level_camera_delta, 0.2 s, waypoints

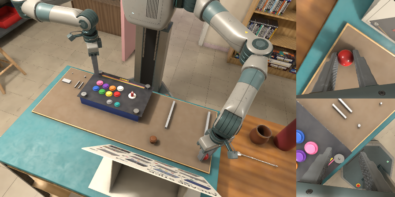R -218 714 787, 0 100 0, -30 0 95, 60. L 307 793 351, 0 100 0, -92 0 -39, 33. Base. Camera 825, 6 77 63, 100 -8 0

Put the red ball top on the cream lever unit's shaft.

R500500500500500500500 L499491500500500500467 B500500500
